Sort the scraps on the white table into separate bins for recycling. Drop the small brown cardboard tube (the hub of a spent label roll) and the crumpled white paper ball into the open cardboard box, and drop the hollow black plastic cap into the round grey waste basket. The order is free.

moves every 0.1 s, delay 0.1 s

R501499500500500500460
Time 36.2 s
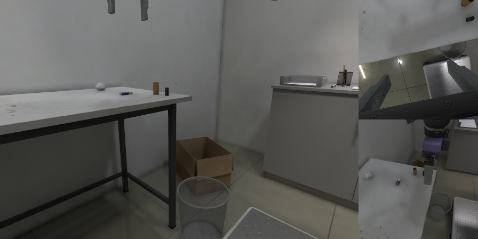C515 R458461425500600499570500572110e515402487

R503502504500500500460
R506508512500500500460
R509516522500500500460
R513523531500500500463
R516527537
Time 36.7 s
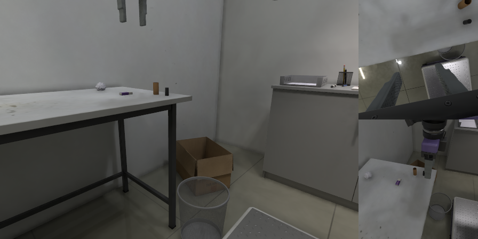C515 R461466432500600499569500572056e519405490

R517529539
R517530539
R517530539
R518530539
R519530539
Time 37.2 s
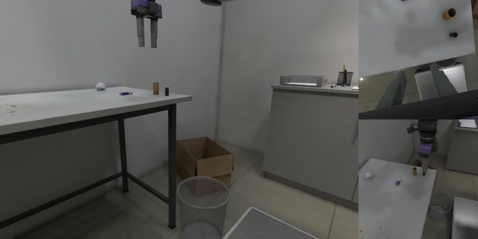C515 R470483453500600499570501572048e537417501

R519530539
R519530538
R519529537
R519528535
R516523528
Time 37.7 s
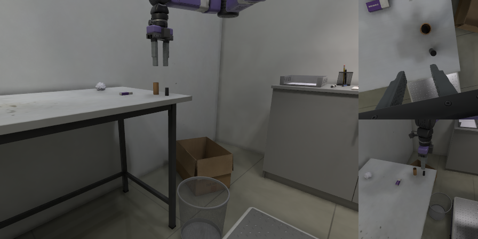C515 R480500474500600499570501572048e557429505

R512516520
R506509512
hold
R501499500
hold
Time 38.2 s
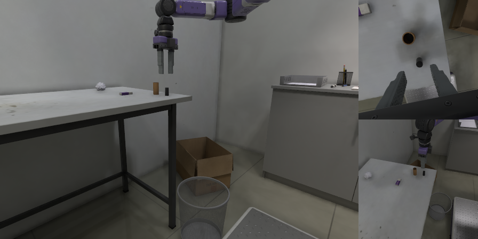C515 R484507482500600499570501572048e566434506

hold
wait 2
R499497498
hold
hold
R501500500
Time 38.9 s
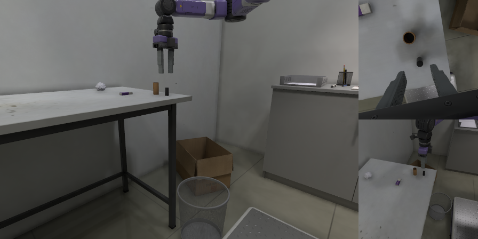C515 R484507482500600499570500572048e566433506

R502507500
R503517500
R502529500
R502537500
R501537499
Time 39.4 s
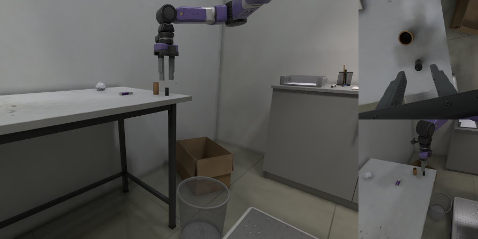C515 R485517482500600499570500572048e566438506

R501531499501500499475
R500522499
R500515499
R500507500
R500501500500500501500
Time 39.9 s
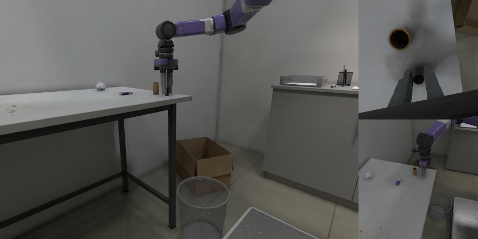C515 R485531482501600500570499572023e564446505

hold
hold
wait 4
R501499500
hold
hold
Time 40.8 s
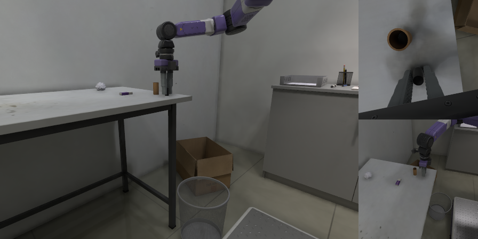C515 R485531482500600500570500572023e565446505

hold
R500498499500500500497
hold
R500499500
R500499500500500500497
hold
R501499499500500500497
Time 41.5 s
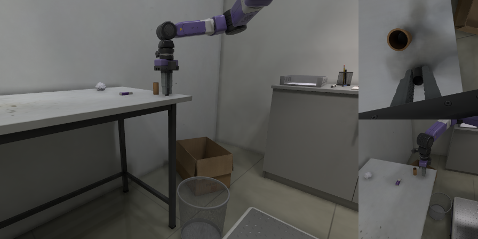C515 R485530482500600500570500572018e565446505

hold
R500499500500500500497
R500494500
R500484500
R500473499500500500497
R500464499e501483501
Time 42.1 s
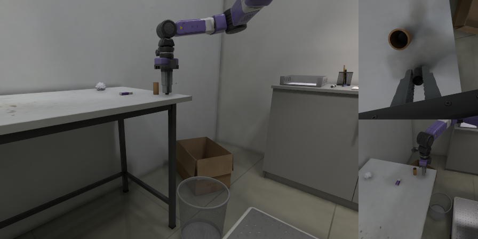C515 R485529482501600500570500572017e565445505

R500463500
R500470500
R501482499
R500492499
hold
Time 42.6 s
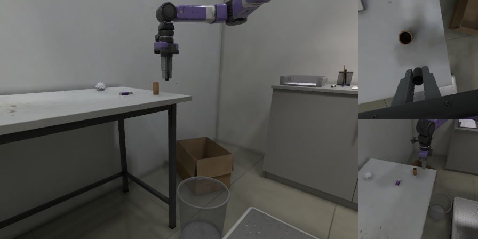C515 R485512482500600500569500572017e566436506

R500499500
hold
R505500498
R513501494499500500500
R524503489497500500500
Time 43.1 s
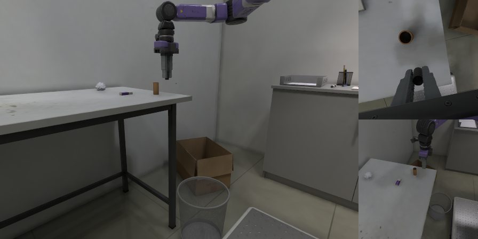C515 R486512482501600500569500572017e567436506

R535505484496500500500
R542509482496499500500
R544512481496499500500
R544517480496500500500
R542521480496500501500e545519484
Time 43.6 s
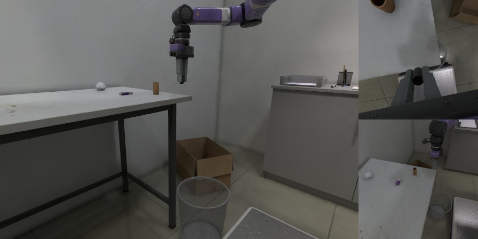C515 R505516473500600493569505572017e585439503

R538527482497500501500
R534533485498500501500
R528538487499501501500
R522543489500501501500
R518545492501501502500e522529480
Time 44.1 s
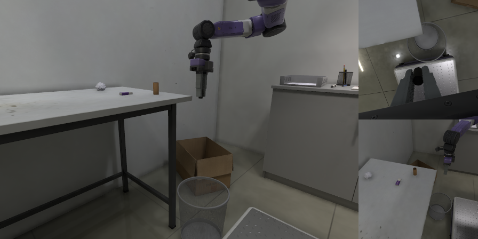C515 R524533465498599489569510571017e607451493

R515546494501501503500e521529478
R511548495501501503500e516529479
R507549496502501503500e510530481
R503549497504502503500e506531482
R499549498504502504500e502532481
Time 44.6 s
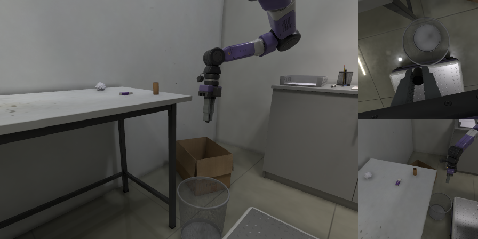C515 R531560461493599491570512570017e616467482

R495548499504502504500e499532482
R493545501505502504500e497531482
R492537501505502504500e496527484
R493527501504501503500e497520488
R496515501e498512493
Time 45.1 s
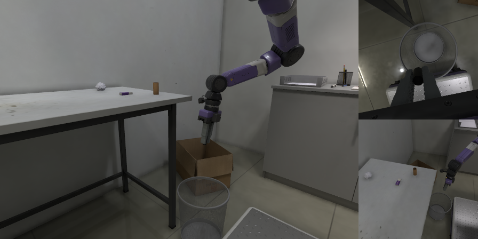C515 R529585461485599499572511569017e616483473

R499505501e499504497
R500500500e500500499
Re500500499
hold
R500500500
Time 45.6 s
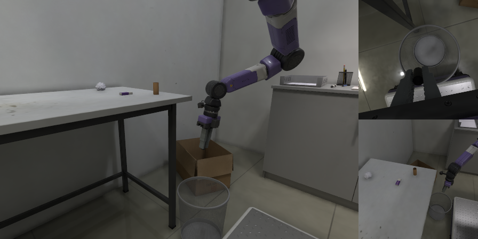C515 R528590462484599501572511569017e615486470

R500503499e500504501
R500508499e500509501
R500513500e501514500
R500517500e500518500
R500521500e500521500
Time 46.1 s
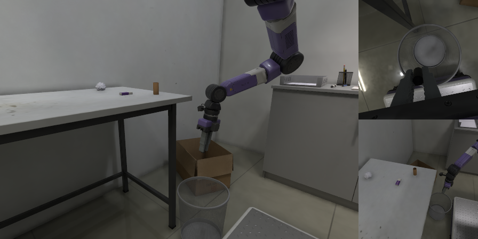C515 R528595462484599501572511569017e615490471

R500525500e499523500
R500524500e499522500
R500520500e500520500
R500518499e501520500
R500519499e501521500
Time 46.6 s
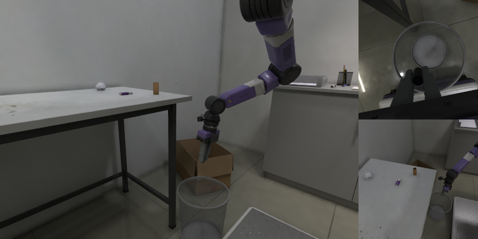C515 R528608462484599501572511569017e614502470

R500520500e500521500
R500519500e500520500
R500519500e500520500
R500519500e501520500
R500520500e500520500
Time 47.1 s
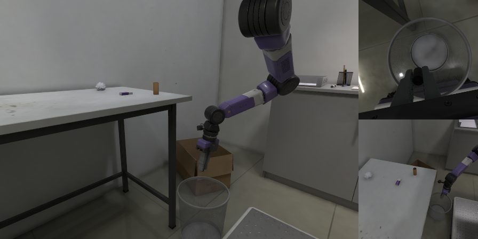C515 R528619461484599501572511569017e615513470

R500519500e500519500
R500517500e500519500
R500518500e501520500
R500519499e500521500
R500520499e500520500
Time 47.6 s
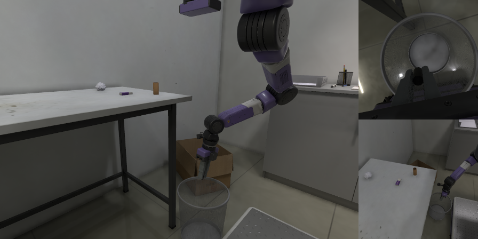C515 R528630462484599501572511569017e615524470

R500518500e500519500
R500518500e500519500
R500517500e501519500
R500518500e500520500
R500519500e500520500
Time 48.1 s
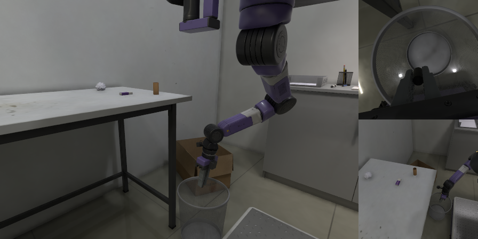C515 R528640461484599501572511569017e615535470

R500519500e500519500
R500516500e501518500
R500512500e502517501
R500508500e502512501
Re501505500
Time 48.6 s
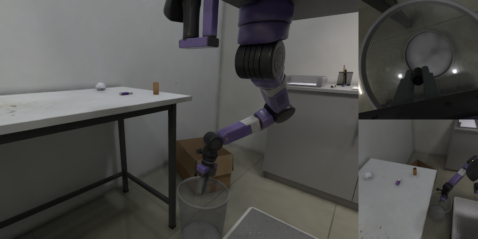C515 R528650462484599501572511569017e615545470

hold
hold
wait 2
R500500499500500500528
hold
R500499500
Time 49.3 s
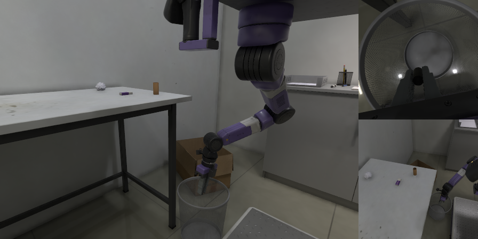C515 R528650461484599501572511569017e615547470

hold
hold
hold
hold
hold
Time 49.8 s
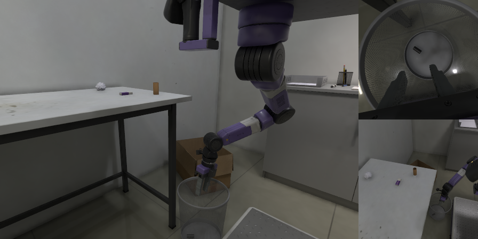C515 R528650461484599501572511569045e615546470

R503491503501501500512
R507481508
R511469514501501499500
R513460517501501498500e513469510
R514456519500501498500e515465509
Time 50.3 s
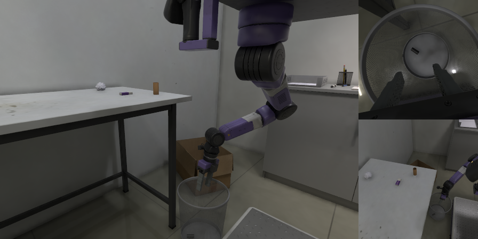C515 R531642465485599502573510568057e618540473

R514454521500502499500e514462508
R513453522501502499500e513459508
R512452522501501498500e510458508
R510452522501501498500e508456508
R509452522e506456505
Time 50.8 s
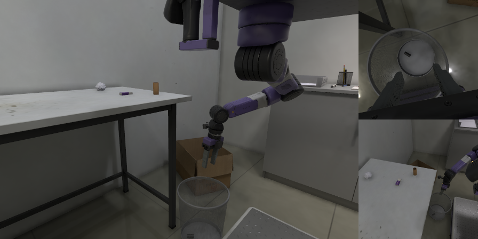C515 R538617476488599504575507566057e626519477

R507452521501501499500e505457503
R506452521e504456501
R505452521500501499500
R503451522500501498500e500459500
R500451521
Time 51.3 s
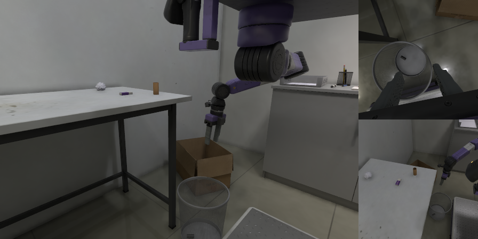C515 R542591488490599505576504565057e629494478

R497451520501500499500
R495450519
R492450518500500499500
R488451516500500499500
R485452515
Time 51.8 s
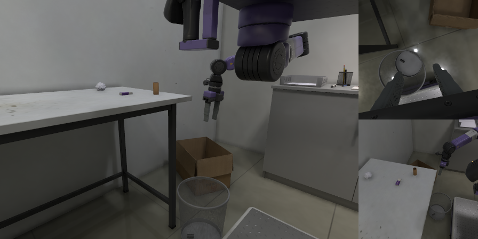C515 R541567498492599506576502565057e626474478

R481452513e485486507
R477453510501500499500e482495513
R472456506e476493516
R468458504500499499500e471496520
R465461501e467495520
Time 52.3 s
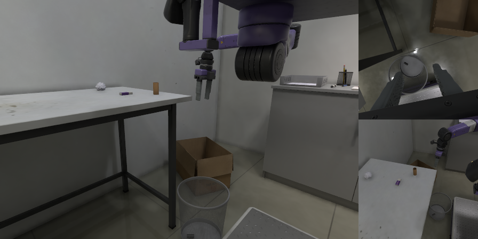C515 R530541505493600507576501565057e616465483

R462464497e463495520
R459467494501499500500e459496520
R457470491e456491516
R456473489500499499500e455483511
R455475487e453484509
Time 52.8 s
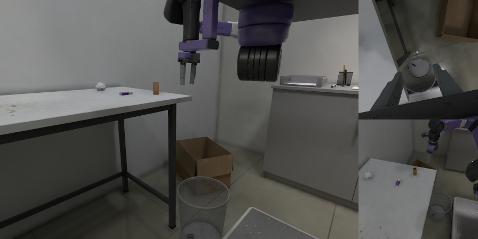C515 R507519503494600507575500566057e596462493

R454477485500499500500e451497512
R454479483500498501500e451500510
R455481483500498501500
R459483484500498500500
R469488487
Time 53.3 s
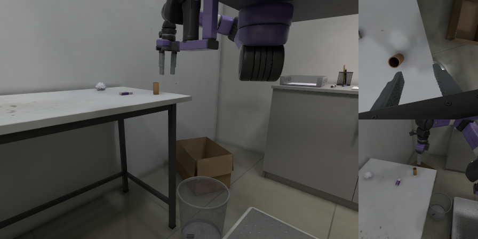C515 R482507495494600506573500568057e569457497

R479491490
R489495495
hold
hold
hold
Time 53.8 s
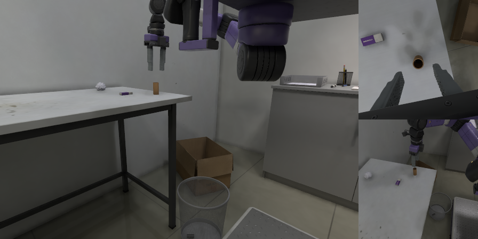C515 R472504491495600506572500569057e558454496

hold
hold
hold
R501499500
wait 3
R500507499
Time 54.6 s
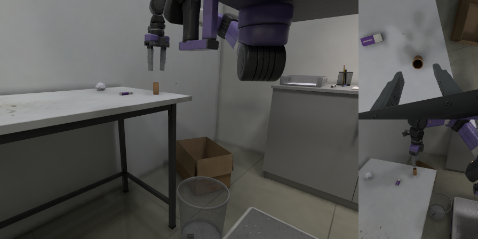C515 R472504491494600506572500569057e559454496

R499518500500499500500
R499529501
R498536501
R498536502
R498530501500499500475
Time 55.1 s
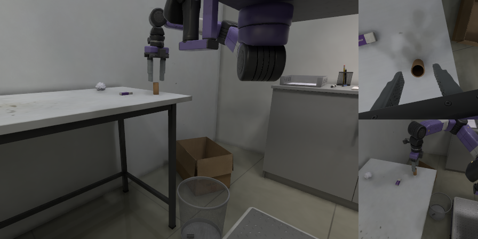C515 R472518492495600506572500570057e559460499

R499521501
R500514500
R500507500
hold
hold
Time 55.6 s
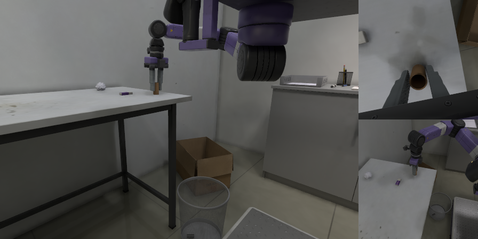C515 R471528492495600506571500570032e558466501

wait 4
R501498500500500501497
hold
R500499499
R500499499501500500497
R500499499501500499497
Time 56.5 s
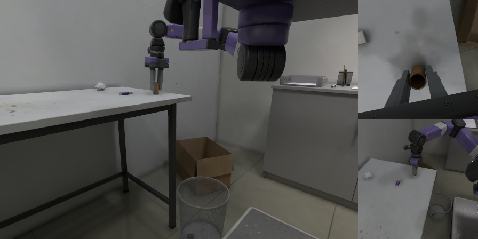C515 R471527492494600506571500570029e559466501

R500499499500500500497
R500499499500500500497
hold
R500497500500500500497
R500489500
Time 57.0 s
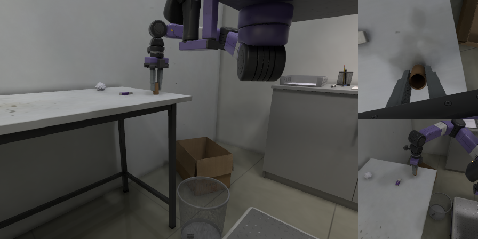C515 R471527492494600506571500570027e559466501

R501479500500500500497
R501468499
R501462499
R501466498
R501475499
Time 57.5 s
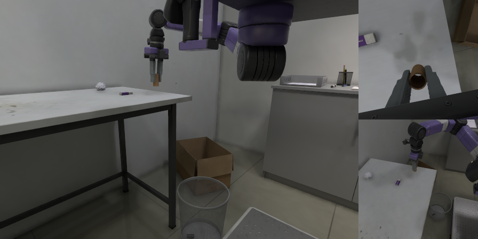C515 R471517492494600506571500570027e559460499

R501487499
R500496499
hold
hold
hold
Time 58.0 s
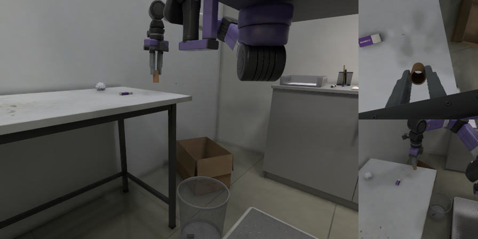C515 R471509492494600506571500570027e558457498

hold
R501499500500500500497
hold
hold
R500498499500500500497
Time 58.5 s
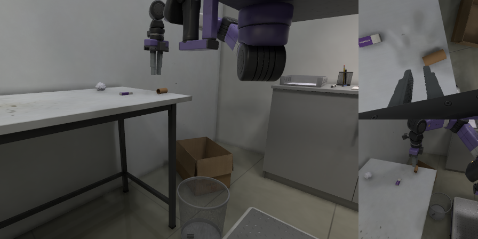C515 R472509492494600506571500570021e558457498

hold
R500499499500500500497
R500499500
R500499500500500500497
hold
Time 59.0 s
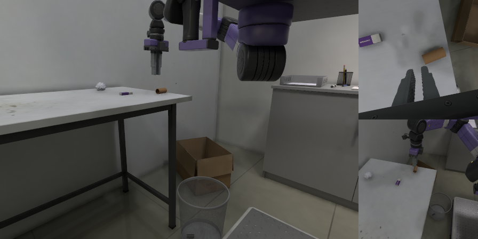C515 R472509492494600506571500570015e558457498

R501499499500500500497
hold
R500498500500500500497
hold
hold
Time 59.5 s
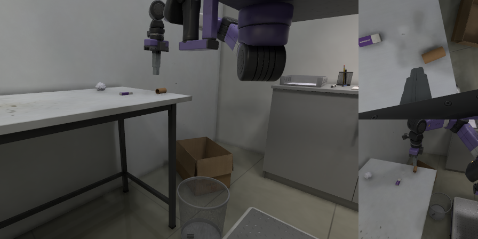C515 R472509492494600506571500570000e558457498

hold
hold
R504499504500498501540
R508498510501495501540
R512498515500492501540
R513498517500491500540
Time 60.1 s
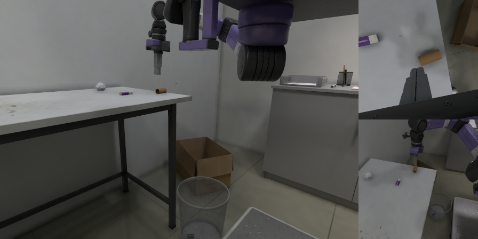C515 R474508495493600506568500574011e560458498

R512498515500492499540
R509497510500494499540
R505498505500497499527
hold
hold
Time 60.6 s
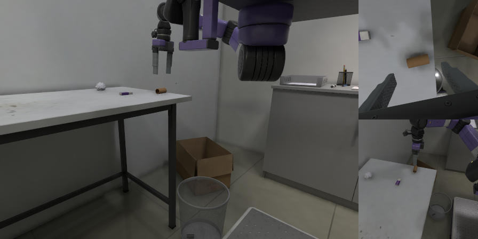C515 R478508501494600505559500581088e565461499

hold
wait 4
R498507500
R498518500e501506502
R498530501
R498536502
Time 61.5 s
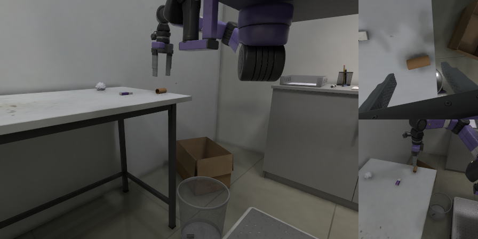C515 R478511501494600505559500581088e565462500

R497535501
R498530501500500501475
R499522500
R499515500
R499506500
